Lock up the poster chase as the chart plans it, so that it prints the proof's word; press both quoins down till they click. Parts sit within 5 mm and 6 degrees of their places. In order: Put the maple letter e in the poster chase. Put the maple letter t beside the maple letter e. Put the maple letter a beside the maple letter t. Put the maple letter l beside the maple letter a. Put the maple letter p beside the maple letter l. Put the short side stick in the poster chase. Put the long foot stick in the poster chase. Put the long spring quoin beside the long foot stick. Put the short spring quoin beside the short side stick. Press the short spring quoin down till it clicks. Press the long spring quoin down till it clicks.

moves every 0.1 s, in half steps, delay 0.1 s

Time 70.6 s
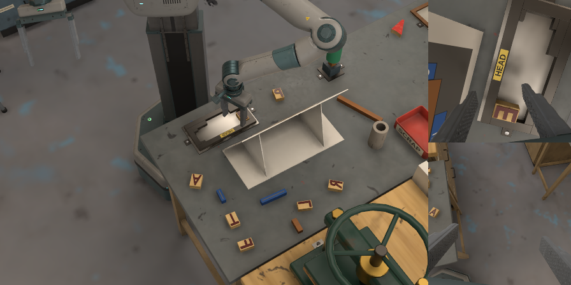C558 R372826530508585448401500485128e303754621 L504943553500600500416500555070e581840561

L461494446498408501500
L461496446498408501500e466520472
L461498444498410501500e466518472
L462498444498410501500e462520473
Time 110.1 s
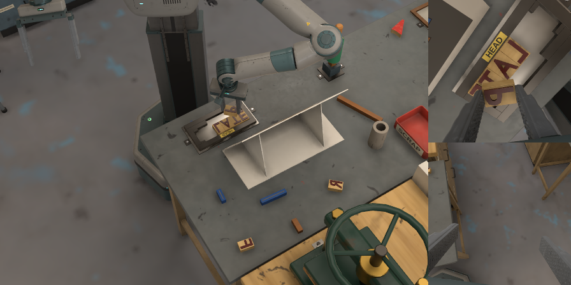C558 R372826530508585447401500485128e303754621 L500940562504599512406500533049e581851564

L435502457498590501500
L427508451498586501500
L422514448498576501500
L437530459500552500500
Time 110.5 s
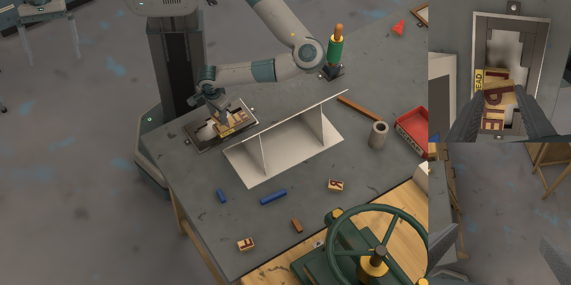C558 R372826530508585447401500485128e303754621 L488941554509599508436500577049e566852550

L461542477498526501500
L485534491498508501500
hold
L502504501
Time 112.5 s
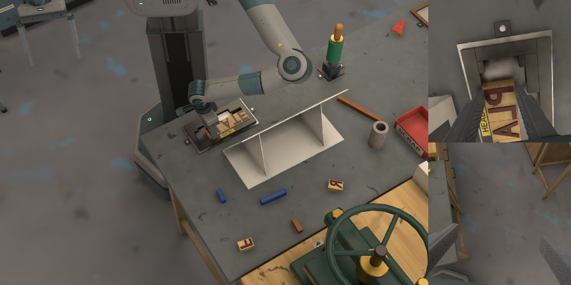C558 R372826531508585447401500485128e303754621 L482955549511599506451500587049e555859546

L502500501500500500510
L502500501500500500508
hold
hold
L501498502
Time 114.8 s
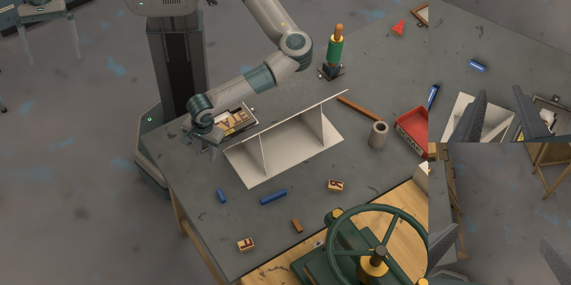C558 R372826530508585447401500485128e303754621 L480908491499600500412500547041e553831538

L576480371486454504500
L601508387486454504500
L624540412486452502500
L634560434486452502500
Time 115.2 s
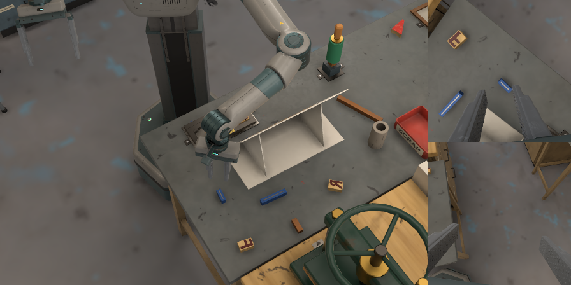C558 R371826530508585447401500485128e303754621 L493905469498600493402500521041e551829537

L639576453485454500500
L639580463485454500500
L639584470487454497500
L639586470487454497500
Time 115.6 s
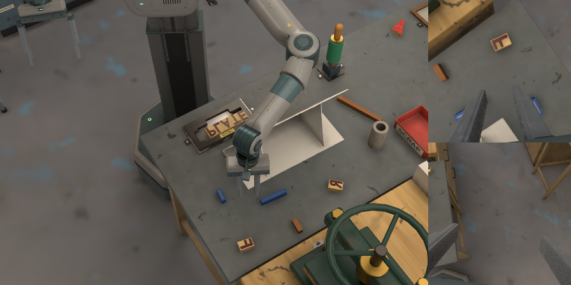C558 R372826530508585447401500485128e303754622 L517918460501599485400500492041e558835542

L639586470486456495500
L637586472489458497500
L632584474491468496500
L620582477493476498500
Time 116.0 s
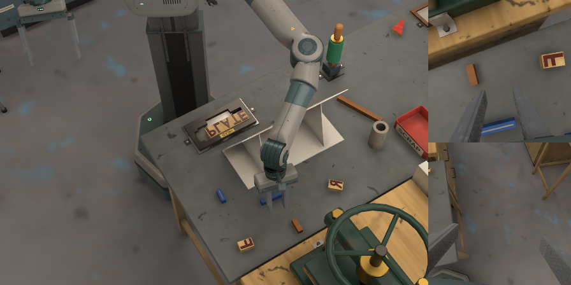C558 R372826530508585447401500485128e303754622 L541933454507598480406500466041e563843546

L589576483
L556564492497494497500
L524542498
L509520502
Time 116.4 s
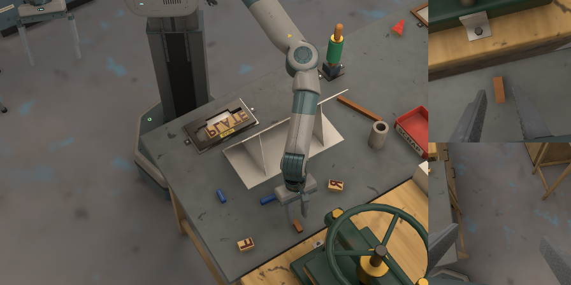C558 R372826530508585447401500485128e303754622 L555946451509597479409500459041e559851546

hold
hold
hold
L499508502498500501493
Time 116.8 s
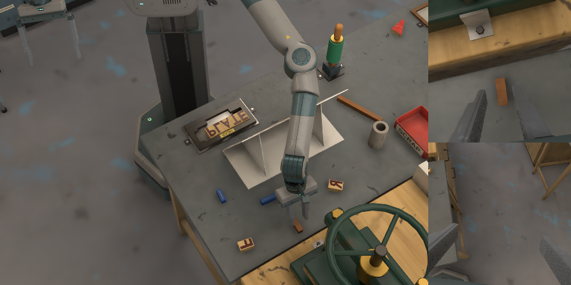C558 R372826531508585447401500485128e303754622 L556948451510597478409501459041e558853546

L496518501498502501500
L496530501
L496536501
L499534502
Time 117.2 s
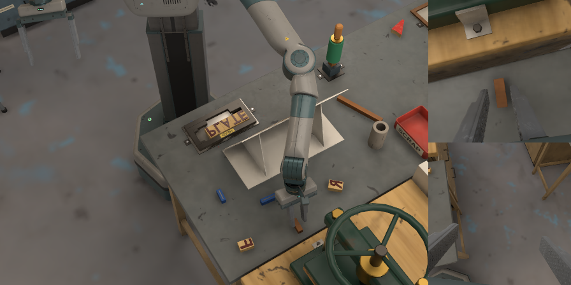C558 R372826530508585447401500485128e303754621 L556951451510597478409500459034e557854545

L501526502
L501514502
hold
hold
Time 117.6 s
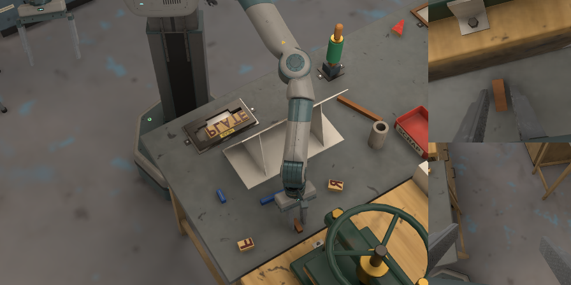C558 R372826530508585447401500485128e303754621 L556956451510597478408500460034e554858545

hold
hold
hold
L499496504
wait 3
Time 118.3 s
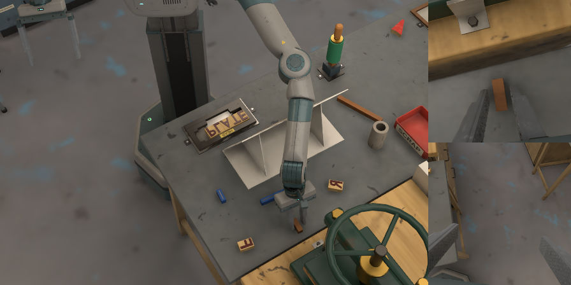C558 R372826530508585447401500485128e303754621 L556956451510597478409500460034e554858545

L501496504500500500466
hold
hold
L499498502
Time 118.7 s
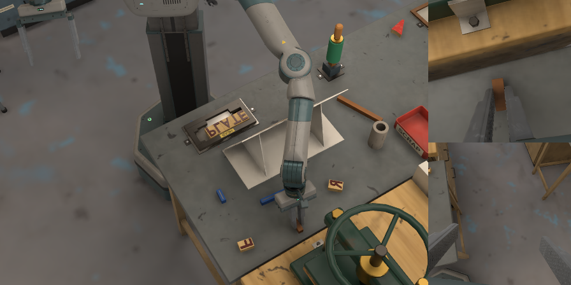C558 R372826530508585447401500485128e303754621 L556956451510597478409500460017e554858545

L499496502
L499486502
L499470504
L499446504
L497428503
L473426499
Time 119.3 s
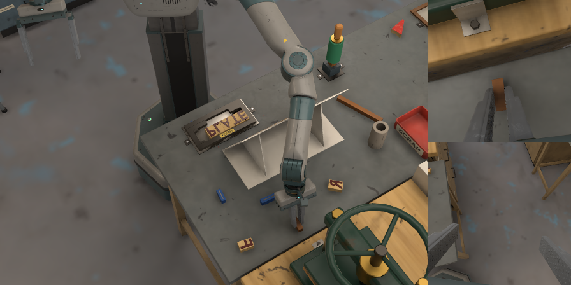C558 R372826530508585447401500485128e303754621 L556952451510597478409500460017e557855546

L441440495
L402458489
L372474484500498500500
L355484482
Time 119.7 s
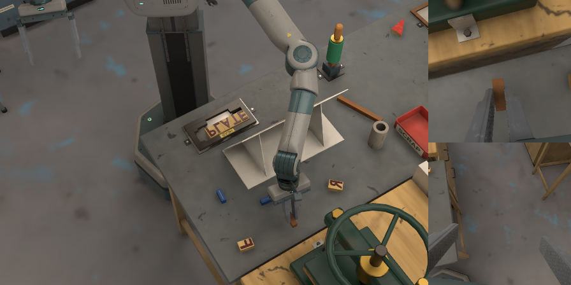C558 R372825531508585447401500485128e303754621 L547942450510597478409500460017e558849544

L349492486500496500500
L351494500
L352496518501496502500e432496470
L362496549
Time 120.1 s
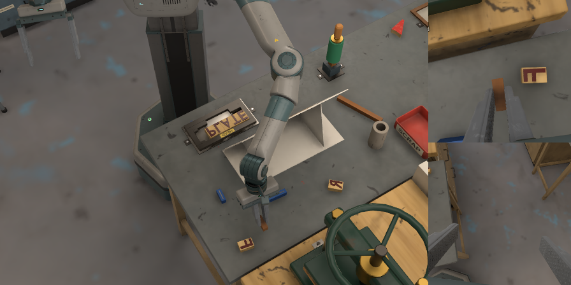C558 R371826530508585448401500485128e303754621 L522940447510597478409500458017e546849538

L375496576
L397498606501498502500
L419498625501496502500
L440498640
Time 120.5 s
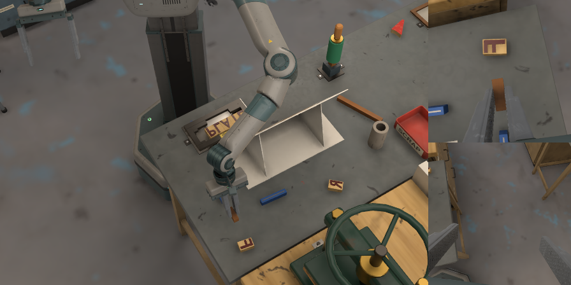C558 R371826530508585447401500485128e303754622 L499940458511597477410500456017e543847536

L456498648502496501500
L465500652
L472500652502496499500
L472500652502496499500
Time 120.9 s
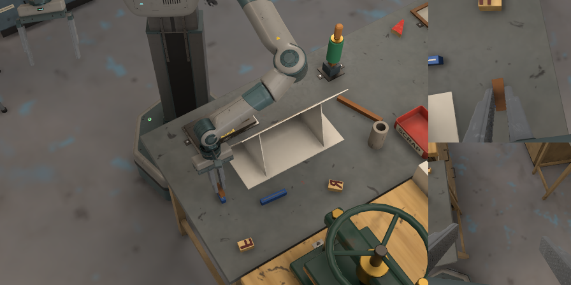C558 R372826531508585447401500485128e303754622 L489939482510597477411499455017e551847540

L472500654502496499500
L472500654
L472500654502496499500
L472502654
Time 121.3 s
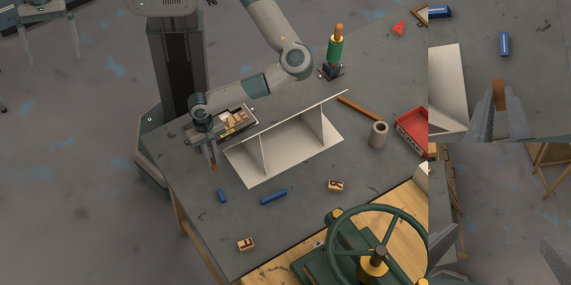C558 R372826530508585447401500485128e303754621 L484939508511597477412499453017e555850543

L474506652502496499500
L474512643
L476518630
L483530591
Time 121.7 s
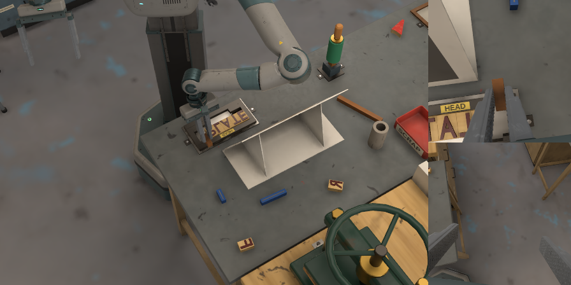C558 R372826531508585447401500485128e303754621 L478940534512597478413499451017e553858544

L491540552
L497534521
hold
hold
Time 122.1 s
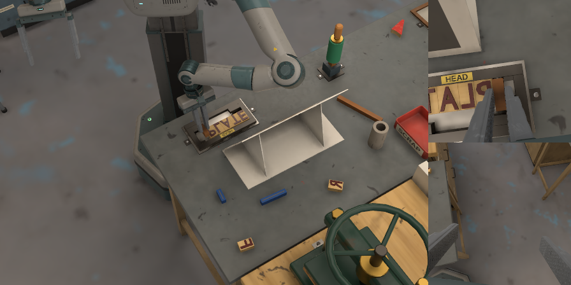C558 R371826531508585447401500485128e303754621 L476946546512597478413500451017e550865546

hold
hold
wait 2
L502500499
hold
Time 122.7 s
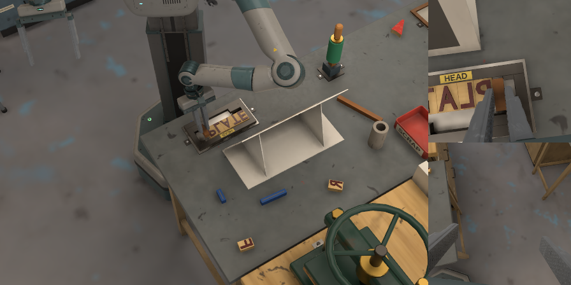C558 R371826530508585447401500485128e303754621 L476947546512597478413500451017e550866546

hold
hold
L503504503
L503512503502498499500
L503520503
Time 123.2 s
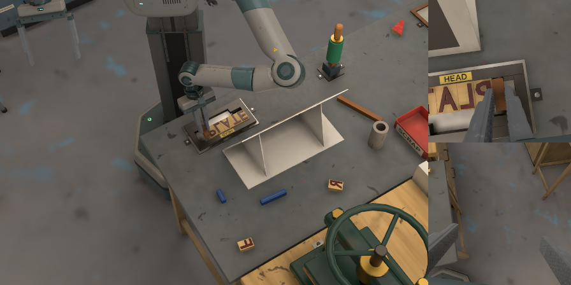C558 R371826530508585447401500485128e303754621 L476947546512597478413500451017e550866546

L503520503
L502516501
hold
L502504501
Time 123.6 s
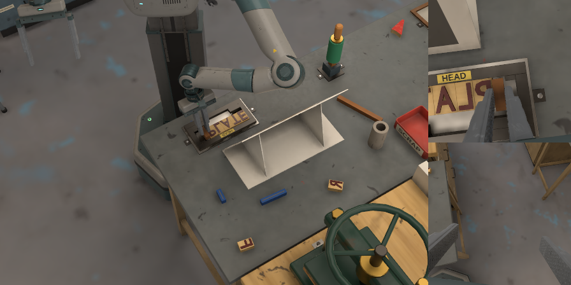C558 R371826530508585447401500485128e303754621 L476951546512597480413500450017e550868547

L502504501
hold
L504502499
L504500499
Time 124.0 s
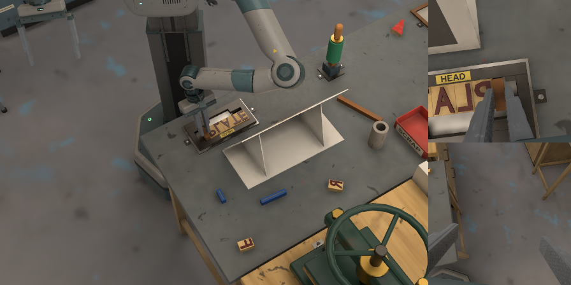C558 R371826530508585447401500485128e303754621 L476952546512597479413500450017e550868547

L504500499
hold
hold
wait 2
L504500501
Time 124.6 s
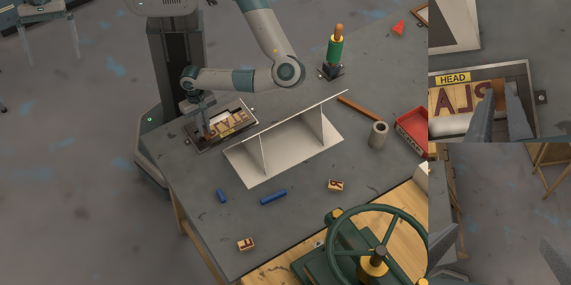C558 R371826530508585447401500485128e303754621 L477952546512597480413500450017e550868547

hold
hold
L504500501498500501510
L504500501500500500508
L502500501500500500500
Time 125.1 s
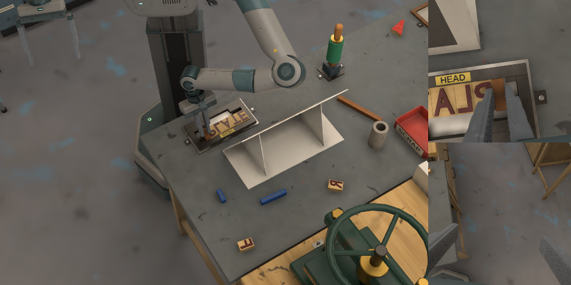C558 R371826531508585447401500485128e303754621 L477952546512597479413500450027e551868548

hold
L501492502
L501482504e498486492
L507466502
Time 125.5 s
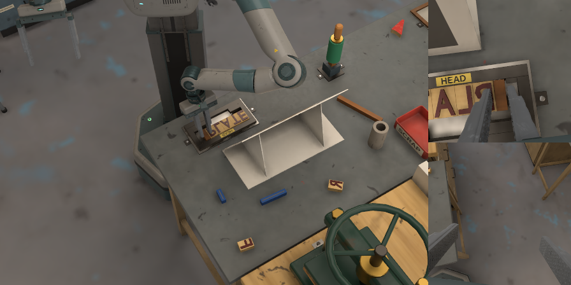C558 R372826530508585447401500485128e303754621 L477952546512597480413500450025e551868548

L519450501
L546440502
L582436503500498500500
L615438503502496501517
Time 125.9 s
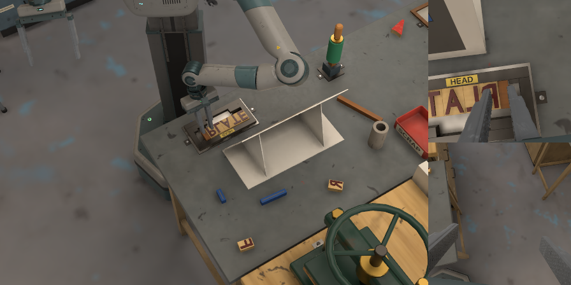C558 R371826530508585447401500485128e303754621 L480945546512597479413500450025e554862547

L635442504502494501500
L642446504505492503500
L644450504505490503500
L644452506507490502500e623420623
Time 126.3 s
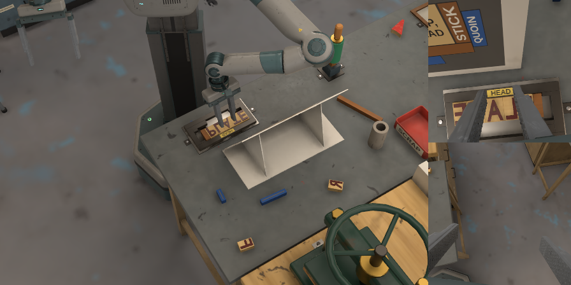C558 R372826530508585447401500485128e303755621 L501935546511598481415500448042e577850559

L645452507505490503500e612422636
L643452510505490503500
L642452514505490503500
L641452519505490503500
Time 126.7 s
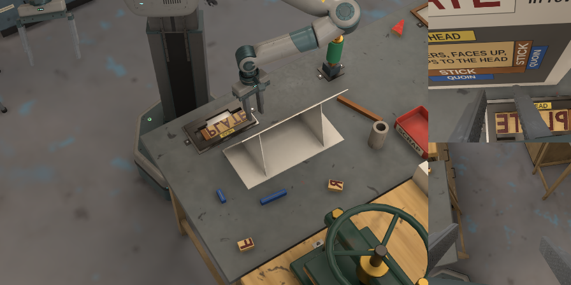C558 R372826530508585447401500485128e303754621 L527926547510598485418500443042e597837583

L641452525505490503500
L640450529505488503500
L638450536505488503500
L637450541505490503500
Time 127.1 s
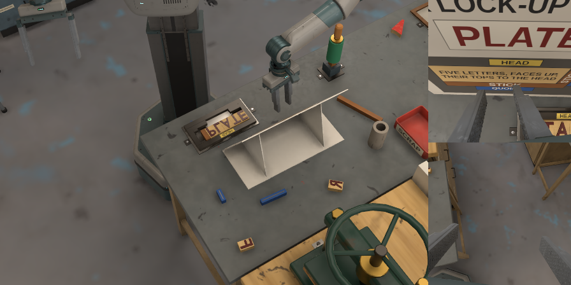C558 R372826531508585447401500485128e303754621 L552918551508599489422499438042e608828611

L636452545505490503500
L634452552505490503500e504486627
L633452556505490503500e498492618
L631454559505490503500e491498608
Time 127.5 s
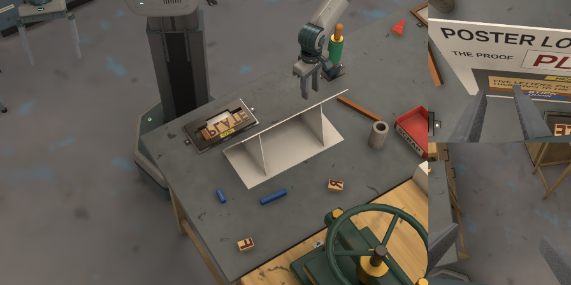C558 R372826531508585447401500485128e303754621 L576910558506599492426499433042e611824636

L632460561505490503500e488498594
L630480563505488503500e487498578
L630504563505488503500e487498561
L618540556505490503500e494500539
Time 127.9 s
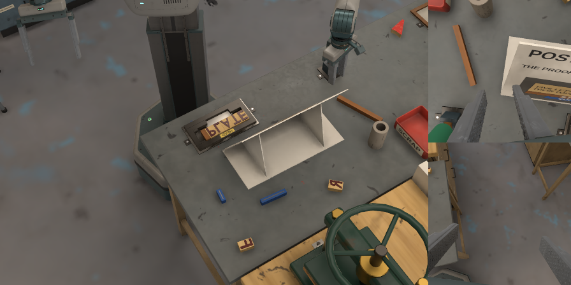C558 R372825531508585447401500485128e303754621 L599903568504600495430499429042e609823654

L597580547505490503500e499502513
L569614534505490503500e505502486
Re500500500 L541634522505490503500e509506463
L520640511e509510446
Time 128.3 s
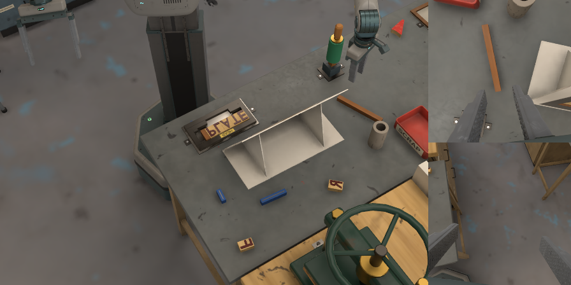C558 R372826531508585447401500485128e303754621 L617915577501600498435499424042e608824659

L504638507502496499500e510510437
L497624505e509512433
L497598505500498500500
L497564503
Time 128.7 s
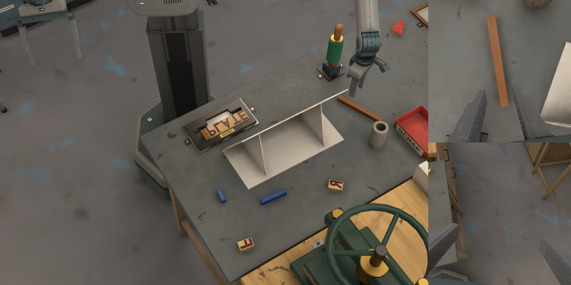C558 R372826530508585447401500485128e303754621 L620939578500600501437500422042e610825648

L499532502
hold
hold
hold
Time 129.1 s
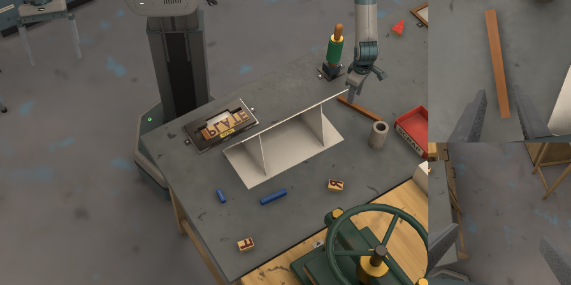C558 R372826530508585447401500485128e303754621 L620948578499600501438500422042e610826643

hold
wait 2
L494496502
L492496502
hold
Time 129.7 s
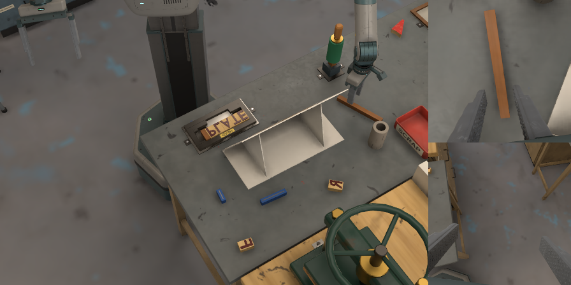C558 R372826530508585447401500485128e303754621 L619948578499600500438500422042e610826643

hold
hold
L507506494499500498492
L513518488
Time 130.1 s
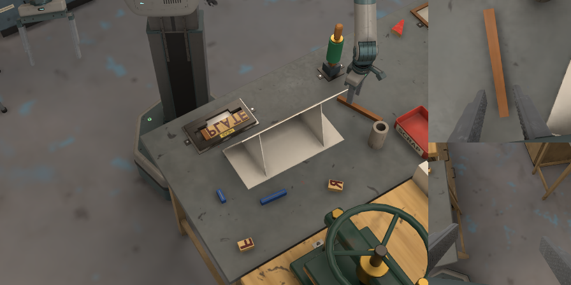C558 R372826530508585447401500485128e303754621 L619948578499600500438500422039e610826643

L512530489
L505536495
L502532501
L499524502
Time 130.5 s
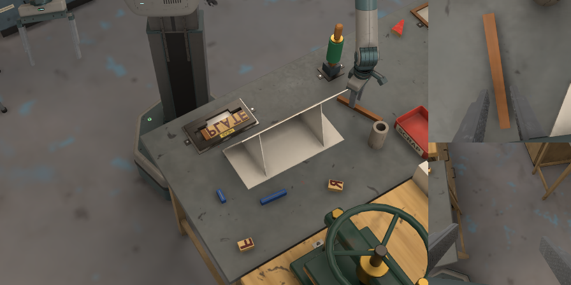C558 R372826530508585447401500485128e303754621 L621953576500600500438500422034e611827638

L499512504
L497504503
hold
L498498501
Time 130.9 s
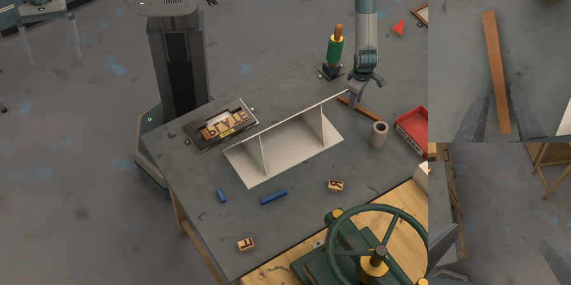C558 R372825531508585447401500485128e303754621 L621956576500600500438500422034e611828635

hold
L498498501498500501466
hold
hold
hold
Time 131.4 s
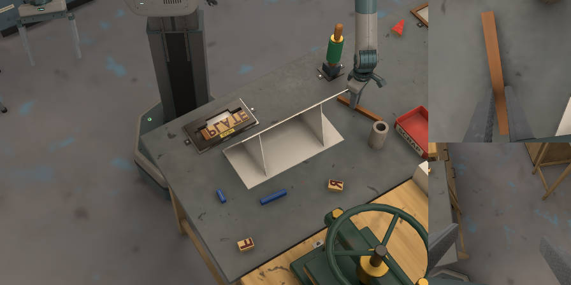C558 R372826530508585447401500485128e303754621 L621956576500600500438500422017e611828635

L499496502
L499486502
L499470502
L498446501
L499426502
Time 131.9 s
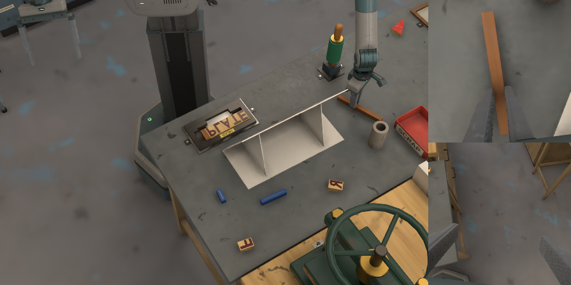C558 R372826530508585447401500485128e303754621 L621954576500600499438499422017e611827637

L499410502500498500500
L499398502500494500500
L497380503500482500500
L494364502500470500500
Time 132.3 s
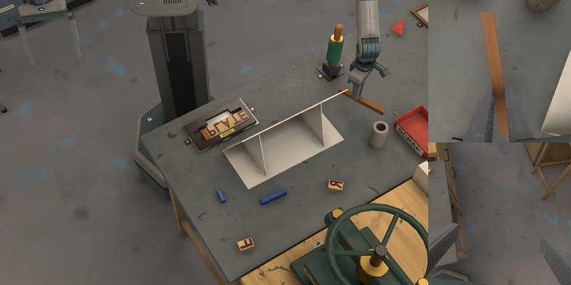C558 R372825531508585447401500485128e303754621 L621940576500600499439500421017e610825646

L481354499500458500500
L465354495501452502500e491494546
L435370488501450502500
L406396479501450502500
